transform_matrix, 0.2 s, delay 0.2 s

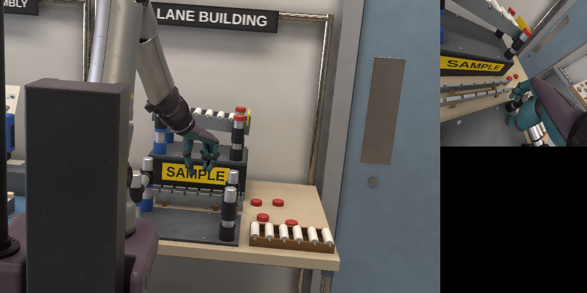R 498 -170 999, 5 -9 -99, 66 -75 10, 35, tips 15 22 125, 23 72 125, 6 72 125, -10 40 66, -21 39 60. Camera -931 -210 1408, 97 -1 -23, 1 -100 7
matrix: 0.750 0.659 0.051 0.498 0.661 -0.745 -0.087 -0.170 -0.019 0.099 -0.995 0.999; gripper: 0.035; thumb: 0.015 0.022 0.125; index: 0.023 0.072 0.125; middle: 0.006 0.072 0.125; ring: -0.010 0.040 0.066; little: -0.021 0.039 0.060

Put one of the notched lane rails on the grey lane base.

matrix: 0.469 0.881 0.066 0.543 0.883 -0.467 -0.048 -0.155 -0.011 0.081 -0.997 0.993; middle: 0.006 0.073 0.125; ring: -0.010 0.040 0.065
